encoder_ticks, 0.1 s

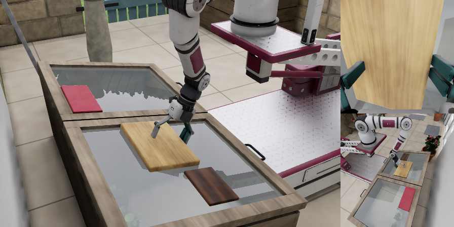R joints -24 84 -10 126 2 -55 -66, 719 46 17, 46 -1 -89, -89 0 -46, 120. Torso joints 220. Camera 1150 942 764, -37 -76 -54, -89 45 -1
1775,3006,1934,3484,2072,1418,1293,120,220

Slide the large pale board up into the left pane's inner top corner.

1789,2972,1915,3444,2048,1479,1294,120,220
